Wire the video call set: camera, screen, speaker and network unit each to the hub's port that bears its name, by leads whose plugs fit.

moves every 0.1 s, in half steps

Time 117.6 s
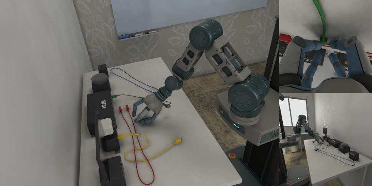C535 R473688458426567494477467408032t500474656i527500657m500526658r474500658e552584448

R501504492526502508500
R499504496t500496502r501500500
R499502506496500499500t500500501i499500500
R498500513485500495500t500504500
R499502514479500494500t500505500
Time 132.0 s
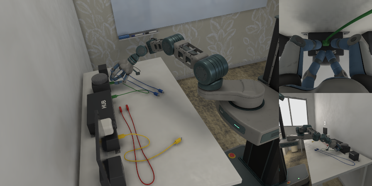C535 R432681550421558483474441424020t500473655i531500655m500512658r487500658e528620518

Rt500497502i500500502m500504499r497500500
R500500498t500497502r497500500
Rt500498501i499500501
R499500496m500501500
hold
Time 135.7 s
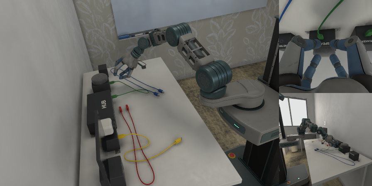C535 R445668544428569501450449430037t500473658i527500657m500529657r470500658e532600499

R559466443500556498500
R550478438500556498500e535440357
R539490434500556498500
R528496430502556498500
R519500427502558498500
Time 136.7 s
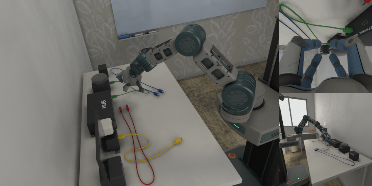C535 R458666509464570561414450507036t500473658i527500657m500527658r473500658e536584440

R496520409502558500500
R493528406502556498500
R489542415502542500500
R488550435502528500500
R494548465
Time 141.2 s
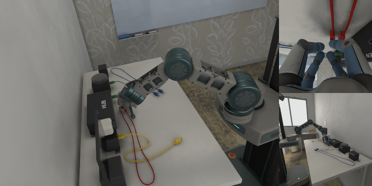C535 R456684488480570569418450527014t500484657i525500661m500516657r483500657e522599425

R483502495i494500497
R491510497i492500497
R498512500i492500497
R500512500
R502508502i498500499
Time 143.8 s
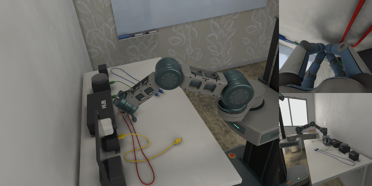C535 R459689489496568574408468524008t500487658i510500657m500514658r488500658e513607424

R504498501491500530500t500506499i496500500m500494499r506500499e545472502
R509498503490500534500t500507499m500493499r506500499
R509498503488500537500t500506497i494500497m500493497r507500497
R506498501491500528500t500507496i492500496m500491495r508500495
Rt500508496i491500496m500490495r509500495
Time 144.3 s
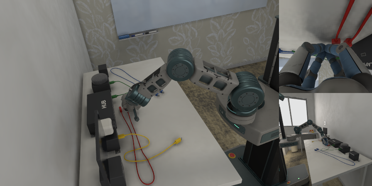C535 R460689489476569568421445528005t500488659i509500658m500512659r490500659e525600426

R500500500498500502500m500491496r509500496
Rt500507497i493500496
Ri493500496r508500496
hold
Rt500506497m500492496
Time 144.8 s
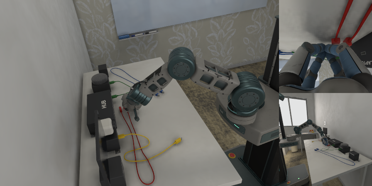C535 R460689489475570567422445529005t500488659i509500658m500512659r490500659e525599426

R496496499503500493500t500500498i500500498m500498497r501500498
R491494496505500485500t500490498i512500499m500509498r490500498
R487496496508500474500t500483499i519500500m500516499r482500499
R487500498510500466500t500485499i518500500m500515499
R486502501510500464500t500491500
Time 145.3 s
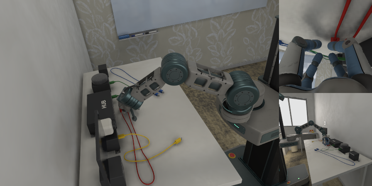C535 R458688489489569572412460525035t500472658i521500656m500526658r475500658e518603424

R486504499510500466500i511500501
R488504500509500472500i512500503m500501500
R492506501506500479500i513500504
R501506504501500494500t500501500i514500505
R511508504497500509500i515500505
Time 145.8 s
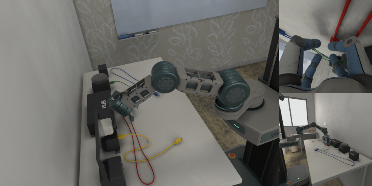C535 R456687489501566575406475524038t500471658i521500654m500528657r472500658e509611425

R515508503495500519500i516500506
R515510503494500521500i517500506
R513512502492500524500i518500506
R513514502492500526500i519500506
R512516500492500524500i520500507e537482503
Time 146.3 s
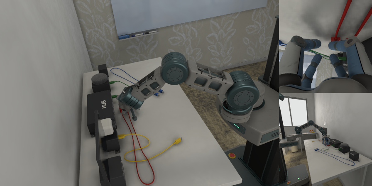C535 R459688489485569571415454526037t500472658i523500655m500528657r472500658e518603425

R510516500491500520500i521500507e533490504
R508516499i521500507
R504516499498498502500i523500507
Ri523500506
Ri524500507
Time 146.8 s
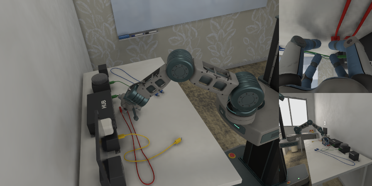C535 R459688490479569569419448527037t500472658i523500656m500528657r472500658e523601425

R504514499i525500507
R504502499i526500507
R500492500499498496500i527500506
R492492499500488498500
R486498501500480498500
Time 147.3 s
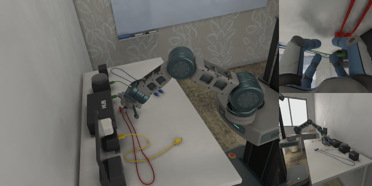C535 R459685490476569568417449523037t500472658i536500660m500528657r472500658e525599426

R488504500500482498500i515500502
R487508498498486500500i512500502
R491514497i509500502
R498516498i508500502
R504516499i507500502
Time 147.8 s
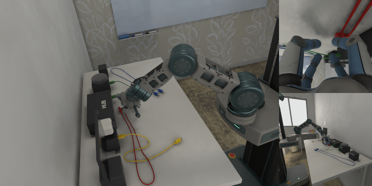C535 R457686490470570565416449516037t500472658i534500659m500528657r472500658e526597427

R513514502i507500501
R523512502i507500501
R527508503i505500501
R529502503i502500500
R527498503i492500498
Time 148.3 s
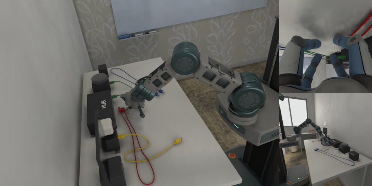C535 R463687491470570565416449516037t500472658i538500660m500528657r472500658e529595428

R519494503i490500498
R509492503i491500498
hold
hold
hold
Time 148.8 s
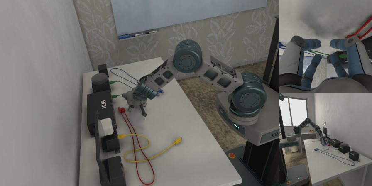C535 R465686491471570565416449516037t500472658i528500658m500528657r472500658e531593428

R492498489500486498500t500505500i494500500m500495500r506500500
R482498479497474496500
R479498473495470495500t500505500i494500500m500495500r506500500
R479498473495470495500t500501499i498500499m500499499r502500499
R479500475493468495500t500505498i492500497m500493497r507500497
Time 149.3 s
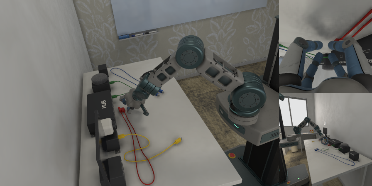C535 R461686486461572557412452500027t500477657i522500658m500523657r478500658e534590429

R479498475493468497500t500502500i499500500m500497500r501500500
R479498475495468497500t500505499i492500497m500493498r508500497
R479498475495468495500t500508496i486500493m500487494r514500493
R479498475493470495500t500499501i501500501m500502501r499500501
R480500477493472497500i506500503m500505503r494500503
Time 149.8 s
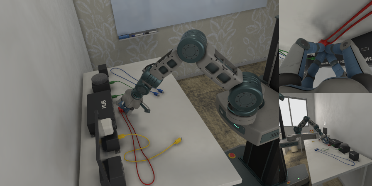C535 R454685478449577538414455475013t500483656i513500654m500515655r486500654e536586432

R487510484496482499500
R495518495i505500502
R500520500500498500500
R500518500e498514500
R500514500
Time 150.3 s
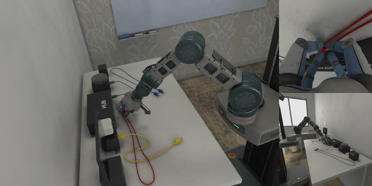C535 R453690476447578534416455470022t500479658i520500657m500521658r480500657e535588434

R500512500
hold
hold
hold
hold
R506502501i501500500
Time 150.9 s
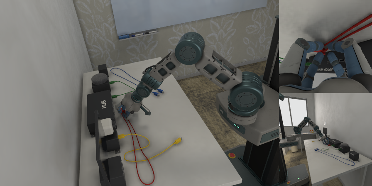C535 R453691476447578534416455470021t500480657i520500657m500521658r480500657e534589434

R514502501
R525502506t500498500
R534502508i502500501
R541502511t500498501
R546502510t500498501
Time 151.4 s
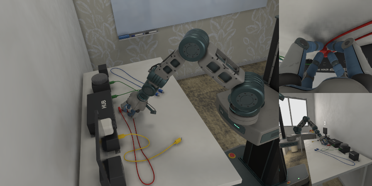C535 R460691478447577534416455470022t500480657i520500657m500521658r480500657e538587435

R548502510
R549502512i502500501
R545502512500500498500
R540502509t500498501
R532504506i503500501
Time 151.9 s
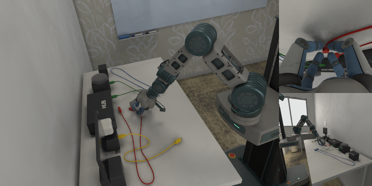C535 R472691480447578534416455470022t500480657i520500657m500521658r480500657e545583437

R523502506
R513494504t500497501
R503484504500502500500
R491476508503514504500t500499500i501500500
R486472515507526505500t500502500i499500500
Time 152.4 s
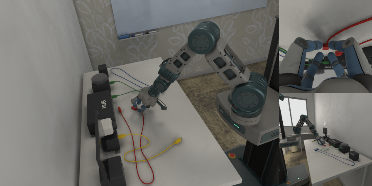C535 R474688482448577536415455474024t500477658i523500658m500521658r480500657e547581436

R483472519507532507500
R484470521508534509500i498500500
R484472521510534508500
R485474517509530506500
R492484510505520505500
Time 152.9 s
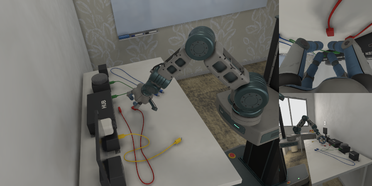C535 R470680488457570557414450497022t500479658i521500658m500521658r480500657e543583429

R499494504
hold
hold
R489512498502488500500t500495500i505500500m500505500r494500500
R481526497502476500500t500491500i509500500m500509500r491500500
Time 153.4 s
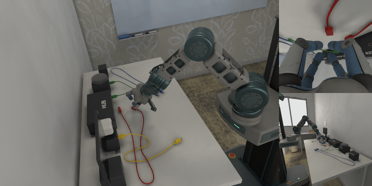C535 R469681488455569556414449493027t500477658i523500658m500523658r477500657e542584429

R482532499500472500500m500508500
R486528499500474500500e498512525
R494526499500484500500
R498524498
R500520500500498500500
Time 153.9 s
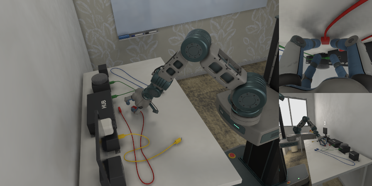C535 R466689487447569549416449480040t500470658i529500658m500529658r471500657e540587434

R500514500
R500506500
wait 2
R500498500i501500500
R502494500
R502494498500502500500
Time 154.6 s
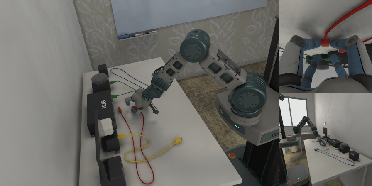C535 R466689487447569549416449480040t500471658i529500658m500529658r471500657e540587435

R504498497
R502504498
R500508500
hold
hold
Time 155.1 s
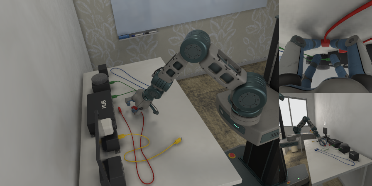C535 R466689487447569549416449481039t500471658i529500657m500529658r471500657e539588434

Rt500506500i495500500m500495500r505500500
R500504500
Rt500506500m500495500
Rt500500499i501500500m500494500r505500500
Rm500495500r505500500
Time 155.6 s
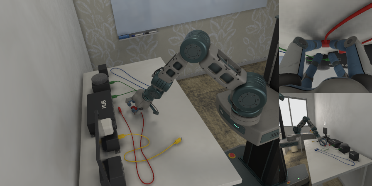C535 R466690487447569549416449481030t500475658i526500658m500524658r476500657e539588434

Rm500494500r505500500
Rm500494500r505500500
Rm500494500r505500500
Rm500494500r505500500
Rm500494500r505500500
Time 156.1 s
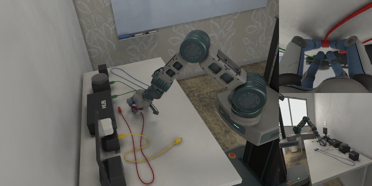C535 R466690487447569549416449481022t500474657i527500657m500514658r484500657e539588434

Rm500494500r505500500
Rm500494499r505500500
Rm500494499r505500500
Rr506500499
Rm500495499r507500499
Rt500515493i478500490m500477485r523500485
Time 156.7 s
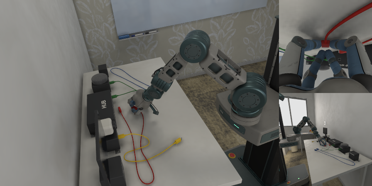C535 R466690487447569549416449481017t500474657i527500657m500510659r489500659e539588434

Rt500529483i459500472m500458463r542500464
Rt500537473i448500454m500449442r551500442
Rt500531479i453500462m500454452r546500452
Rt500525485i459500470m500460462r541500462
R500502500t500519491i465500478m500466472r535500471
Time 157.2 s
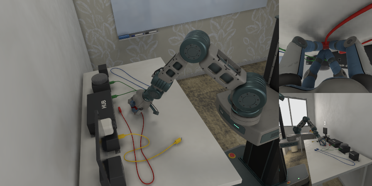C535 R466690487447569549416450481009t500479654i524500656m500507657r491500657e539588434

Rt500514494i472500484m500472479r528500479
R500502500t500514494i473500485m500473480r528500480
R500502500
hold
R500504500
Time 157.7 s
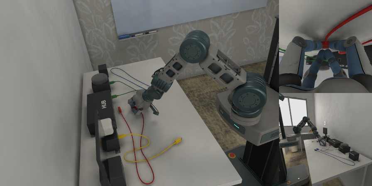C535 R466690487447569549416449481011t500477656i524500656m500507657r490500658e539588434

hold
Rt500519490i468501480m500468474r533500474
Rt500523487i463501475m500463468r538500468
Rt500527484i458501469m500459462r542500461
Rt500530481i454501463m500456455r545500455
Rt500532478i451501457m500453449r548500448
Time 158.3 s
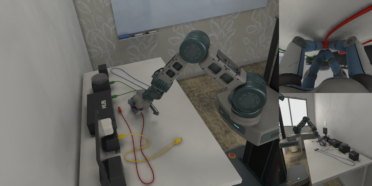C535 R466691487447569549416449481009t500478655i523500656m500506656r491500657e539588434

Rt500534477i450501455m500452446r549500445
Rt500532481m500466471r535500471
Rt500526485i457500466m500506501r497500500
hold
Rt500527485i457500467r499500500
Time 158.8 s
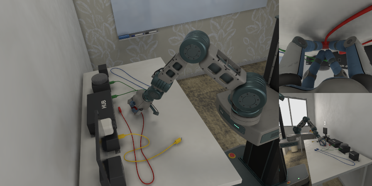C535 R466691487447569549416449481012t500478655i523500656m500509657r488500658e539588434

hold
hold
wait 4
R500492502
R500480502
R500464500
